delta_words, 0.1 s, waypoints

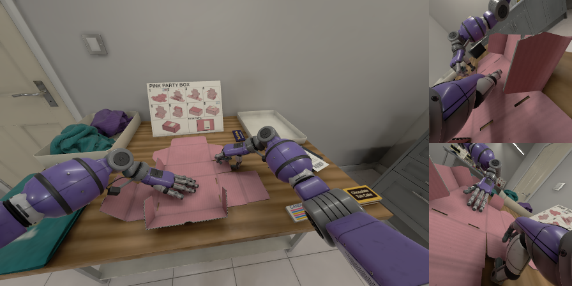R 49 455 454, -27 96 5, -95 -27 16, 23, tips 16 20 107, 17 73 107, 6 44 74, -10 40 66. L -172 482 323, 6 100 3, -99 7 -15, 30, tips 56 -104 74, 27 -143 98, 4 -155 100, -18 -145 98. Base. Camera 463, 0 59 81, 100 0 0

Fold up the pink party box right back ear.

R left 5 up 19 tipaway 2 tipleft 9 close 4t502504499i500499500m500500500r500500500 L left 5 down 17 near 3 tipnear 2 tipleft 6 close 14t500500500i500501501m499531524r500499498 B500500500
